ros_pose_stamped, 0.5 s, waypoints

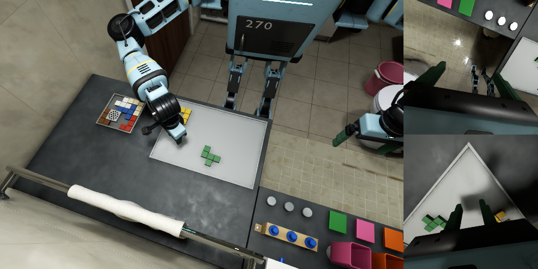R 502 -289 62, 0 -1 -100, -59 -81 1, 40. L 508 271 252, 0 0 -100, 0 -100 0, 110. Base. Camera 824 -93 803, -43 -12 -90, -21 98 -2
right_pose: {position: {x: 0.5025, y: -0.2889, z: 0.0622}, orientation: {x: 0.951, y: -0.310, z: 0.003, w: 0.005}}
right_gripper: {position: 0.0396}
left_pose: {position: {x: 0.5079, y: 0.2714, z: 0.2520}, orientation: {x: -1.000, y: 0.000, z: 0.000, w: 0.000}}
left_gripper: {position: 0.1100}
base: {forward: 0.0000, left: 0.0000, turn_left: 0.000}

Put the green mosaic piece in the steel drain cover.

right_pose: {position: {x: 0.5633, y: -0.1463, z: 0.0494}, orientation: {x: 0.997, y: -0.080, z: 0.003, w: 0.004}}
left_pose: {position: {x: 0.5079, y: 0.2713, z: 0.2523}, orientation: {x: -1.000, y: 0.000, z: 0.000, w: 0.000}}
base: {forward: -0.0001, left: -0.0001, turn_left: 0.000}
